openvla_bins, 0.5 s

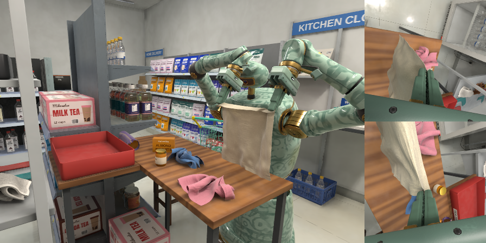R 154 -81 887, -42 90 -11, -69 -40 -60, 1. L 289 -43 700, -42 90 -11, -70 -40 -59, 2. Base. Camera 374, 2 -98 -20

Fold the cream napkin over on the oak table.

128 128 128 128 128 128 0 128 128 128 128 128 128 0 91 128 128
